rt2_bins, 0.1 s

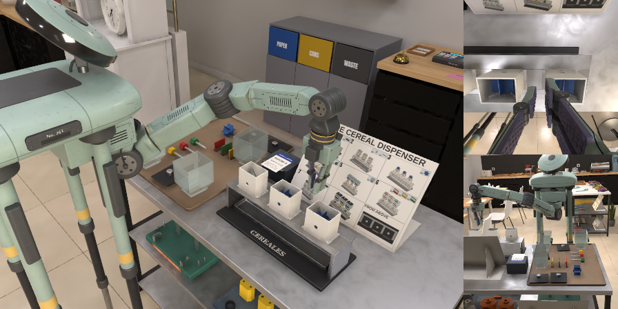R 515 -523 247, 1 0 -100, -3 -100 0, 13. Base. Camera -250 -960 892, 59 59 -54, 71 -71 0

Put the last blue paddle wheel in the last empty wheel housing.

0 136 146 128 127 125 121 227 128 128 128
